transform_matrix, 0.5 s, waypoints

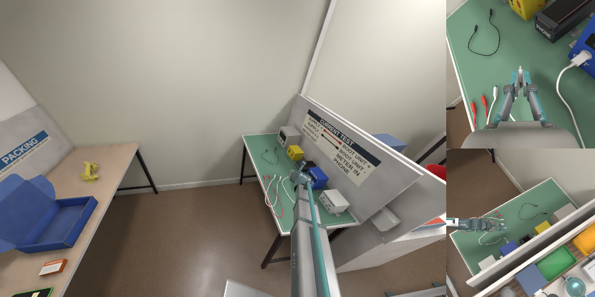R 859 -60 72, 77 5 -64, -14 -96 -24, 7. Base. Camera 37 195 877, 74 23 -63, 29 -96 0
matrix: 0.626 -0.140 0.768 0.859 -0.277 -0.959 0.051 -0.060 0.729 -0.245 -0.639 0.072; gripper: 0.007
base: 0.000 0.000 0.000

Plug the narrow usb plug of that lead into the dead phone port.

matrix: 0.229 -0.304 0.924 0.910 -0.738 -0.674 -0.039 -0.059 0.634 -0.674 -0.379 0.082; gripper: 0.000
base: 0.000 0.000 -0.001
